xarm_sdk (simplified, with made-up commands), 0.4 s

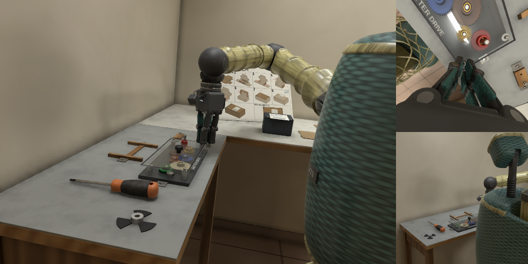R 441 -290 50, 0 0 -100, 57 -82 0, 8. Base. Camera 405 589 293, 7 -97 -25, -99 -9 9
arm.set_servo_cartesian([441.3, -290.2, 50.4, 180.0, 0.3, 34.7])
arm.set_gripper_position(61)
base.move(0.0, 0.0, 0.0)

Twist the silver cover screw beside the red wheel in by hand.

arm.set_servo_cartesian([438.7, -280.9, 49.1, 179.7, 0.3, -9.1])
arm.set_gripper_position(53)
